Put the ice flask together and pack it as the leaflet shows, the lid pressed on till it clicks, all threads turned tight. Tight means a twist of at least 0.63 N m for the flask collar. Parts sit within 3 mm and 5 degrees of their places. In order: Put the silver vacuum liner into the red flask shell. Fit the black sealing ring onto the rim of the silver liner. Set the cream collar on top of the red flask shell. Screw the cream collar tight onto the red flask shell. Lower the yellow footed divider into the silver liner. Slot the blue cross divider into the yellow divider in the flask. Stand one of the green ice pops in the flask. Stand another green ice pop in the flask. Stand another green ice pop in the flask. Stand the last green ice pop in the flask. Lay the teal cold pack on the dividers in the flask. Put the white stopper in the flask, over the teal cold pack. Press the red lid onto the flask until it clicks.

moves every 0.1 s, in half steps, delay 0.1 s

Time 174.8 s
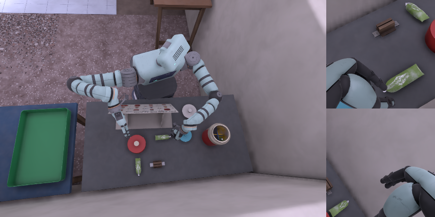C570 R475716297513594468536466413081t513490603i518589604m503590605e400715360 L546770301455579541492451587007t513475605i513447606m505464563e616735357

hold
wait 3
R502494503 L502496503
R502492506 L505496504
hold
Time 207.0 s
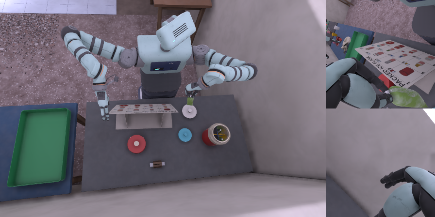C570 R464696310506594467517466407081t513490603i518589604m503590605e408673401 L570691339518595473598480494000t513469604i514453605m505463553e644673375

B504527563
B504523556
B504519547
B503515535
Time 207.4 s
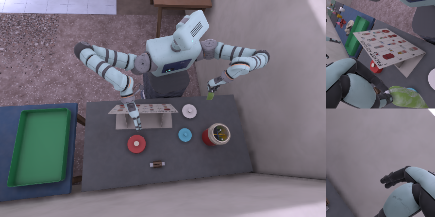C570 R498695300512594468533466412081t513490603i518589604m503590605e426673381 L597691348522595476597480511000t513469604i514453605m505463553e663673396

B502510522
B501504510
hold
hold
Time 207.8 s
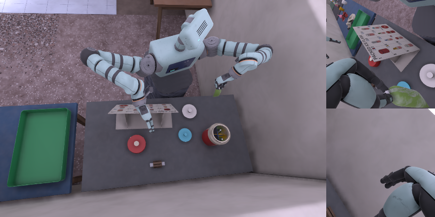C570 R506695299513594469536466413081t513490603i518589604m503590605e431673376 L602691350523595477597480515000t513469604i514453605m505463553e666673402

hold
hold
Lt502490497
hold
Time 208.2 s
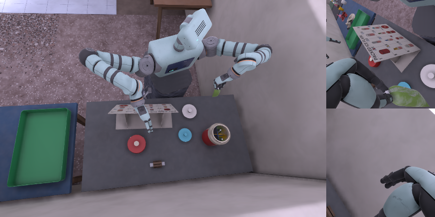C570 R505696299513594469536466413081t513490603i518589604m503590605e430673376 L602691350523595477597480515000t513469604i514453605m505463553e666673402

hold
hold
L503502491506494501500
L509508477512488504500
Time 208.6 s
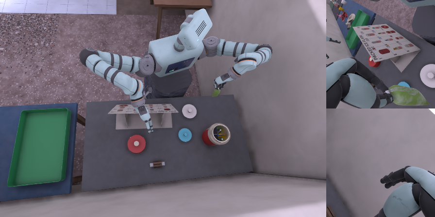C570 R505696299513594469536466413081t513490603i518589604m503590605e430673376 L602691349523595480597480517000t514469604i514453605m505463553e666673401

L515514464517482508500
L517518453522476512500
L522520445524472515500
L524520442525470517500
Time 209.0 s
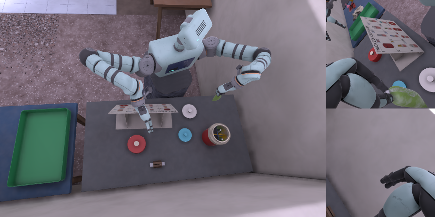C570 R505696299513594469536466413081t513490603i518589604m503590605e430673376 L606696339516599500594485530000t514469604i514453605m505463553e664676396

L525520439526470519500
L526520438526470519500
L526518438526470521500
L526516438522472524500
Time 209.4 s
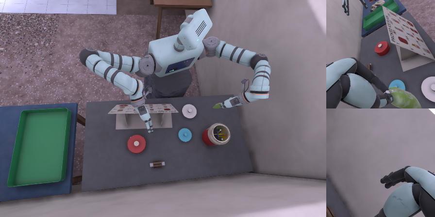C570 R505696299513594469536466413081t513490603i518589604m503590605e430673376 L611701325498597523587490549000t514469604i514453605m505463553e660680388

L528518437520472523500e476540456
L528518437521472525500e470556450
L528518439520472527500e465556449
L527520442519474526500e456546450
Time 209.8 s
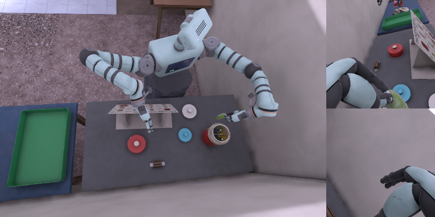C570 R505696299513594469536466413081t513490603i518589604m503590605e430673376 L615704313477591535578496563000t514469604i514453605m505463553e656687380

L522526453513478520500e461538461
L514530470508484516500e474534474
L507530486504492509500e483530485
L503528498t501492497i501508497e494528490
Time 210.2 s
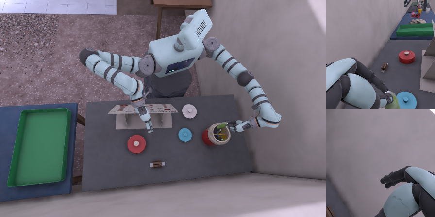C570 R505696299513594469536466413081t513490603i518589604m503590605e430673376 L619712303458582539568500573000t514469604i514453605m505463553e648698371

L501516502500498500500t501495499i500505499e497518495
Lt501496499i500503499m500500501
hold
L500496504m500500502
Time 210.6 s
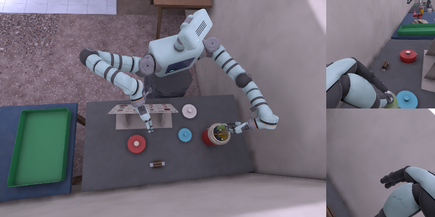C570 R505696299513594469536466413081t513490603i518589604m503590605e430673376 L619714303458582539567500574000t514470604i513453605m505463554e648700371

Lt500496499
hold
hold
L502496506
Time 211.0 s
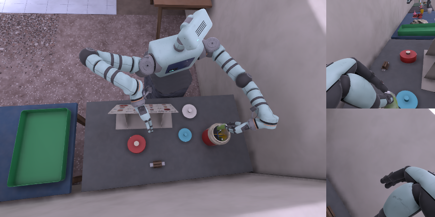C570 R505696299513594469536466413081t513490603i518589604m503590605e430673376 L619714303458582539567500574000t513470604i513452605m505463555e648700371

hold
hold
hold
L498508504493500497500
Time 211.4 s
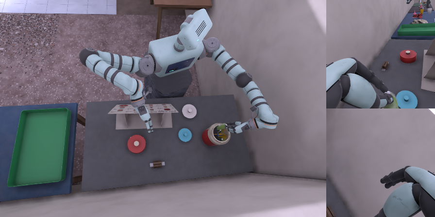C570 R505696299513594469536466413081t513490603i518589604m503590605e430673376 L619714303458582539567500574000t513470604i513453605m505463555e648700371

L498522504490502495500
L499536503490502495500e509538506
L501548502491500497500t500495498i501506498e509548506
L501558502t500494498i501507498
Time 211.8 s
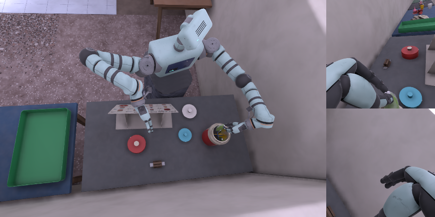C570 R505696299513594469536466413081t513490603i518589604m503590605e430673376 L619723303461586533568503573000t513470604i513453605m505463555e652708373

L500564504t500492498i501508498m500500499
L500566504t501491497i502509497
L500564504t501495498i501505498
L500564504
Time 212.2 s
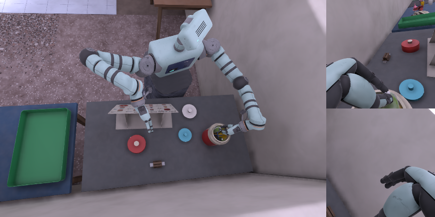C570 R505696299513594469536466413081t513490603i518589604m503590605e430673376 L619738303461586532568503573000t513469604i514453605m505463554e653718375

L499564503t501496499m500500501
L499564503
L501562502
L501552502
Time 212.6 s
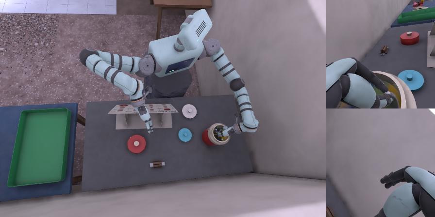C570 R505696299513594469536466413081t513490603i518589604m503590605e430673376 L619753303461586532568503573000t513470604i514453605m505463555e651726376

L500542504
L500532504i500504499
L499524503499500498500t500494498
L497512507498500497500
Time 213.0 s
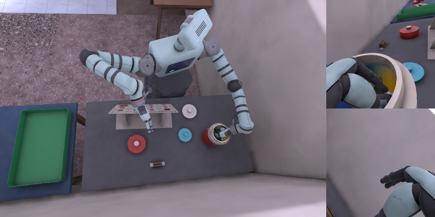C570 R505696299513594469536466413081t513490603i518589604m503590605e430673376 L619761303461586532568503573000t513470604i513453605m505463555e650730377

L495502510497500495500
L494500509494500494500i501506498
L494500509495500496500t500494499i501507498
Lt500493498i501507497m500500499
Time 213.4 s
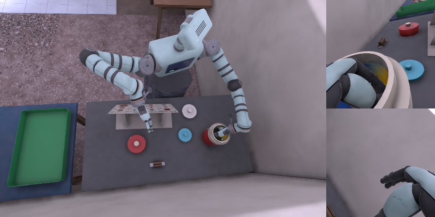C570 R505696299513594469536466413081t513490603i518589604m503590605e430673376 L618762304464589529568503573000t513470604i514453605m505463555e652731379

L499500503499500498500t501491497i502508497
Lt501490497i502509497m500500498
Lt501489496i502510496
L499496503
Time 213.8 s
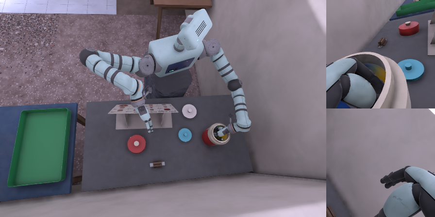C570 R505696299513594469536466413081t513490603i518589604m503590605e430673376 L617762304465589529568503573000t513469604i515454605m505462554e652732379

Li501510496
hold
hold
L502498503t501491497i501508497
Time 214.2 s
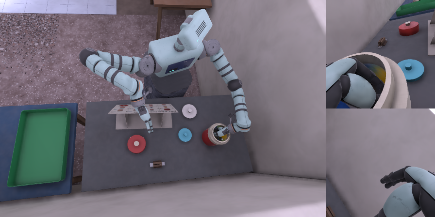C570 R505696299513594469536466413081t513490603i518589604m503590605e430673376 L617762304465589529568503573000t513469604i514454605m505463553e652731379

Lt500496499i500504499
Lt500501500i500499500
Li500499500
Lt500502500i500498500
Lt500502500i500498500
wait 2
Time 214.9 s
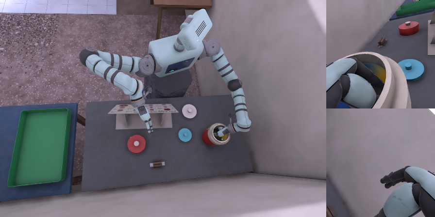C570 R505696299513594469536466413081t513490603i518589604m503590605e430673376 L618762304465589529568503573003t513472604i514450605m505463553e652732379

L499496503
L499482503
L500462504
L500442504i499499500m500500502
L499426503i499498500m500501506
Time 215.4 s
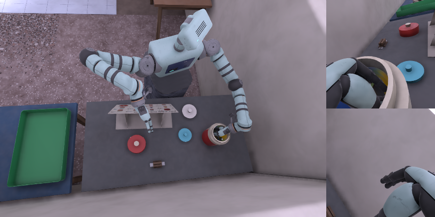C570 R505696299513594469536466413081t513490603i518589604m503590605e430673376 L618757304465589529568503573003t513472604i514450605m505463553e654728379

L501418502t500501500
L499416503m500500503
L500428504m500500502
L502448503m500500502
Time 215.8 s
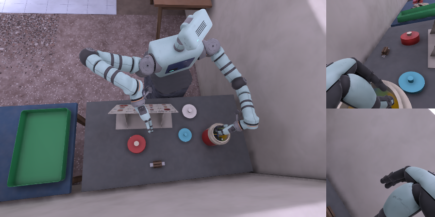C570 R505696299513594469536466413081t513490603i518589604m503590605e430673376 L617739304465589529568503573005t513473604i513448605m506463558e655719377

L501472502
L499490503m500500502
L499496503m500500502
hold
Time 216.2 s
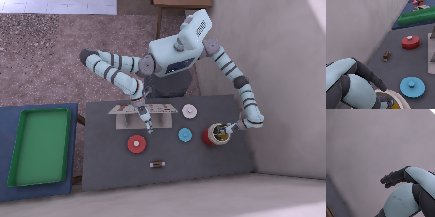C570 R505696299513594469536466413081t513490603i518589604m503590605e430673376 L618734304465589529568503573005t513473604i513448605m506464562e655717377

hold
Lt500503501i500496501m500500503
Lt500512502i501485502m499497515
Lt500526501i503474501m498481534
Lt500532499i506470499m498460540
Lt500527497i506476497m501450528
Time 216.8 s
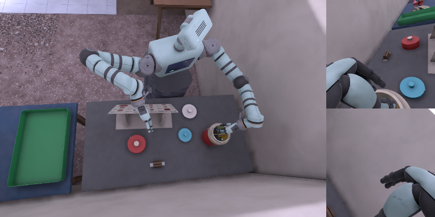C570 R505696299513594469536466413081t513490603i518589604m503590605e430673376 L618734304465589529568503573032t513489606i514430607m504457586e655717377

Lm502465511
Lm502479501
Lt500503499
hold
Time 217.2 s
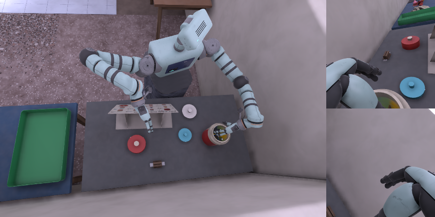C570 R505696299513594469536466413081t513490603i518589604m503590605e430673376 L617734304465589529568503573080t513509603i519413605m505413606e655717377

hold
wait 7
L498496504t500498501i501501500m500501500
L481496503498498497500t500489502i501506501m500506500
L457496504496498493500t500484501i500511500m500512499
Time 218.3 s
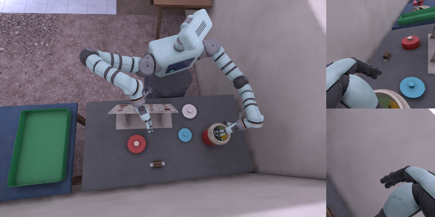C570 R505696299513594469536466413081t513490603i518589604m503590605e430673376 L617734304465589529568503573080t513510603i520414605m505411605e655717377

L434496505492498491500m500511500
L415496505490498488500t500490500m500512500
L397498507487498484500t500490500i500506499m500512500
L390502507485496484500t500493500i500511500m500512500
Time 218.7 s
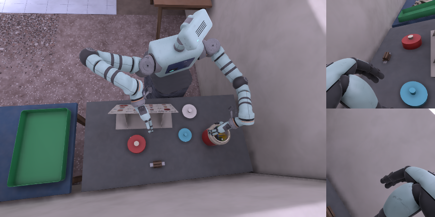C570 R505696299513594469536466413081t513490603i518589604m503590605e430673376 L601734304473594522567501574057t513494605i520424605m505424605e652718375

L406524506485496484500t500494500i500507500m500505500
L429552505486496483500i500505500m500505500
L456582505485496481500t500499500i501500500m500501500
L474600505485498484500t500495500i500502500m500503500
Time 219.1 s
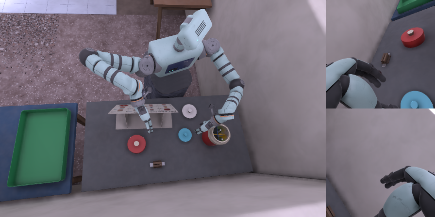C570 R504696299513594469536466413081t513490603i518589604m503590605e430673376 L582743304487598511565500576041t513487605i520433605m505434605e647723372

L483592506486498485500t500500499i500501500m500501500
L485578507490498488500t500496499i500503499m500503499
L489558505494498490500t500501500i500502500m500501500
L492536503495498492500i500501500
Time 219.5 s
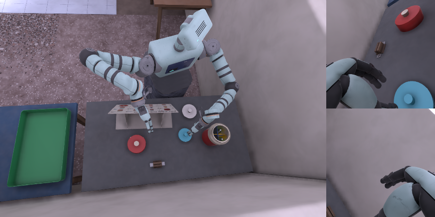C570 R505696299513594469536466413081t513490603i518589604m503590605e430673376 L578763305497600502564500577036t513484604i520435605m505436605e644733374

L497516502m500499500
Lm500499500
L502498503
hold
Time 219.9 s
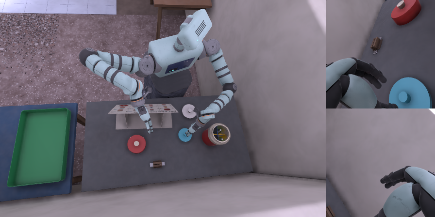C570 R505696299513594469536466413081t513490603i518589604m503590605e430673376 L577767304500600500563500578038t513486605i520436605m505435605e644734374

hold
hold
L501496502
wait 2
L498516497
L495534492
L491548489
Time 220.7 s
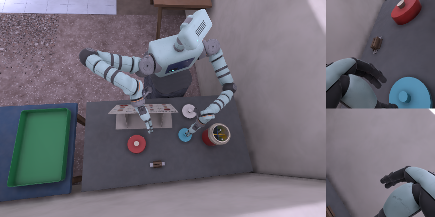C570 R505696299513594469536466413081t513490603i518589604m503590605e430673376 L577770304500600501563500578038t512486605i520436605m505435605e642736374

L491556489
L493552493498500501500
L496542498
L500534500
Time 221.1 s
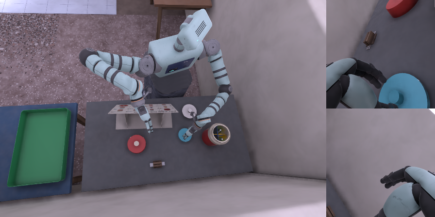C570 R505696299513594469536466413081t513490603i518589604m503590605e430673376 L575782301499600500563500577038t513486605i520436605m505435605e638742374

L499528503
L499514503
hold
hold
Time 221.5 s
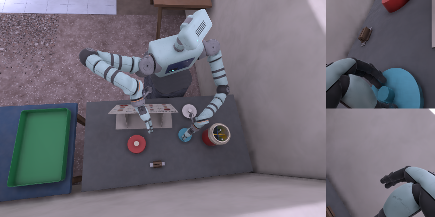C570 R505696299513594469536466413081t513490603i518589604m503590605e430673376 L575787301499600500563500578038t513486605i520436605m505435605e637744375

Lt500497500i500502500m500502500
Lt500495500i500505500m500505500
Lt500495500
Lt500495500i500505500m500505500
Lt500495500i500505500m500505500
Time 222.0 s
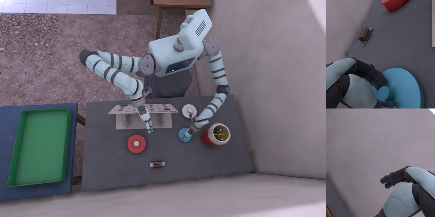C570 R505696299513594469536466413081t513490603i518589604m503590605e430673376 L575787301499600500563500578028t513481605i520440605m505440605e637744375

Li500505500
Lt500495500i500505500m500505500
Lt500495500i500505500m500505500
Lt500495500i500505500
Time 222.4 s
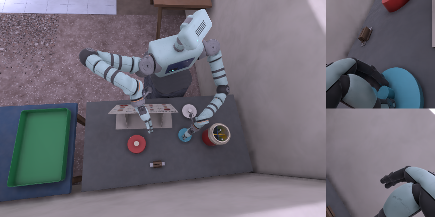C570 R505696299513594469536466413081t513490603i518589604m503590605e430673376 L575787301499600500563500578018t513477605i520446605m505445605e637744375

Lt500499500i500501500m500501500
Lt501492498i499503499m500502499
Lt501486495i499505498m500505497
Lt502481493i499508497m500508496
hold
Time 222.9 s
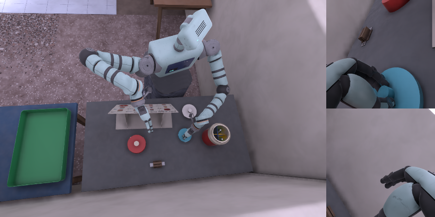C570 R505696299513594469536466413081t513490603i518589604m503590605e430673376 L575787301499600500563500578015t513475604i520447605m505446605e637744375

Li499509497m499509497
hold
hold
L502474503500504500500
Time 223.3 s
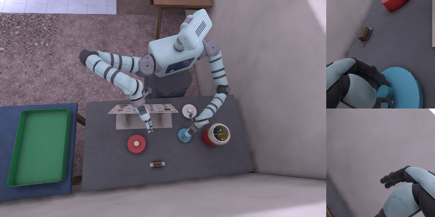C570 R505696299513594469536466413081t513490603i518589604m503590605e430673376 L575787301499600500563500578014t513474604i521447605m505447605e637744375

L504450502499508498500
L504426502499510498500
L502404503500512500500
L504388502500514500500
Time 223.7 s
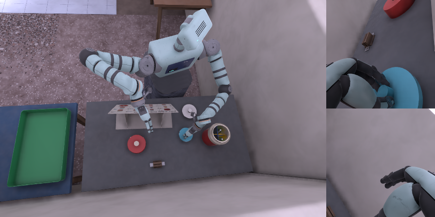C570 R505696299513594469536466413081t513490603i518589604m503590605e430673376 L575775301500600500568500574014t513474604i521447605m505447605e640736372

L504382502500516500500
L506380501500516500500
L506380501500516500500
L513386501501516502500
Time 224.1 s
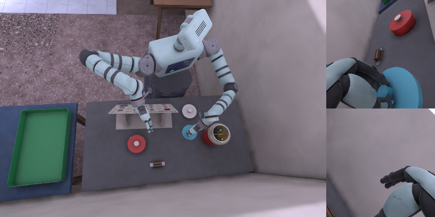C570 R505696299513594469536466413081t513490603i518589604m503590605e430673376 L576750301500600499576500565014t513474604i521447605m505447605e641721368

L527400502501518502500
L552430500500518500500
L580458498500518500500
L602478496500518500500
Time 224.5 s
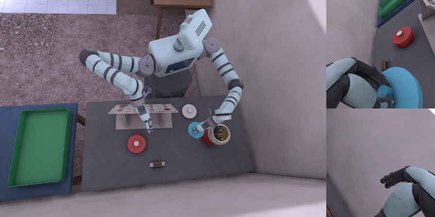C570 R504696299513594469536466413081t513490603i518589604m503590605e430673376 L585732300500600500584500554014t513474604i521447605m505447605e645712369

L613492494500518500500t501484495i498510497
L615498495500518500500
L614500496501516497500
L598508497501514497500
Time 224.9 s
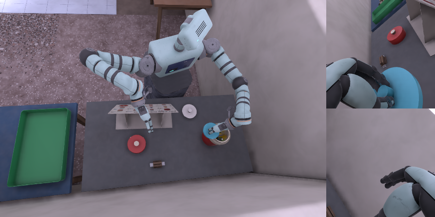C570 R505696299513594469536466413081t513490603i518589604m503590605e430673376 L610730298499600500591501541014t513474604i521448605m504447605e650711372

L574518497500510500500
L547526499500506500500
L524526501
L509514503
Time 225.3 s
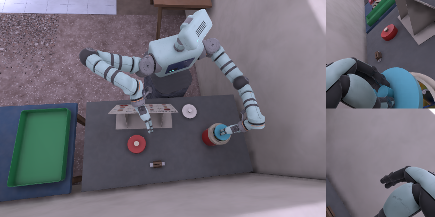C570 R505696299513594469536466413081t513490603i518589604m503590605e430673376 L624735297499600500594501535014t513474604i521448605m504447605e650712373

L502502503501500497500
hold
hold
L502502506497500502500
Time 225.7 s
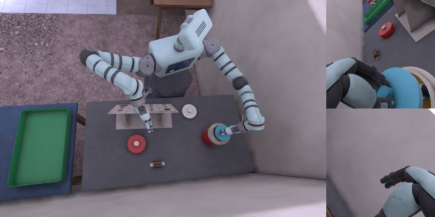C570 R505696299513594469536466413081t513490603i518589604m503590605e430673376 L625737297500600500594500535014t513474604i521448605m504447605e650712372

L501508509493500504500
L502510506
L500510504499500503500
L499512503
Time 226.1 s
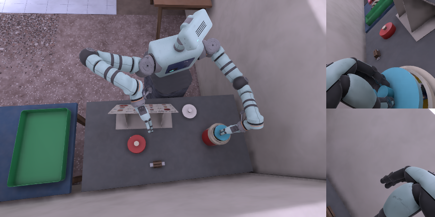C570 R505696299513594469536466413081t513490603i518589604m503590605e430673376 L625739298498600497594502535014t513474604i521448605m504447605e652716374

L499512503
L499516503
L499522503
L500526504
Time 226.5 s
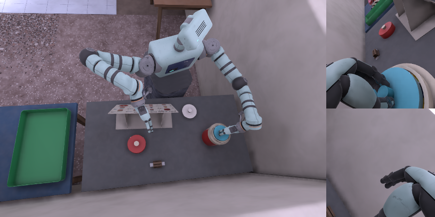C570 R505696299513594469536466413081t513490603i518589604m503590605e430673376 L625743298498600498594503535014t513474604i521448605m504447605e652718375

L502526503
L502526503
L499524503
L499518503
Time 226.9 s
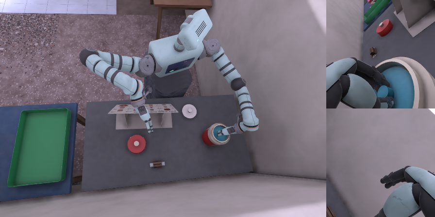C570 R505696299513594469536466413081t513490603i518589604m503590605e430673376 L625750298498600498594503535014t513474604i521448605m504447605e652722375

L499510503
L500502504
L500498504
hold
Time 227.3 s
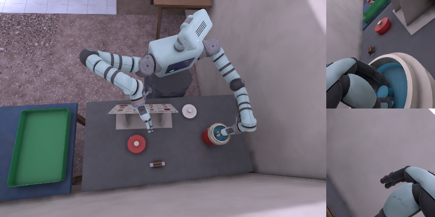C570 R505696299513594469536466413081t513490603i518589604m503590605e430673376 L625753298498600498594503535014t513474604i521448605m504447605e652723376

hold
Lt500491498i499505499m500504499
Lt500501500i500501500m500501500
Li500499500m500499500
Lt500501500i500498500m500498500
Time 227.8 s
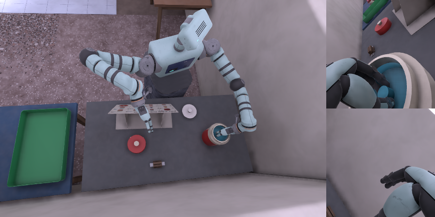C570 R505696299513594469536466413081t513490603i518589604m503590605e430673376 L625753298498600498594503535017t512477605i521447605m504446605e652723376

Lt500501500i500497500m500497500
Lt500502500i500497500m500497500
Lt500506500i500494500m500495500
Lt500505500
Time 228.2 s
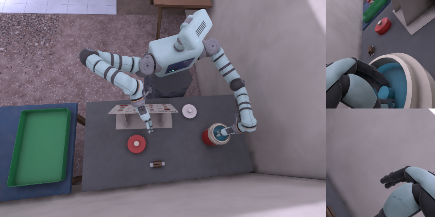C570 R505696299513594469536466413081t513490603i518589604m503590605e430673376 L625753298498600498594503535023t512479605i521443605m505443605e652723376

Li499496500m501497500
hold
hold
hold
L499488503
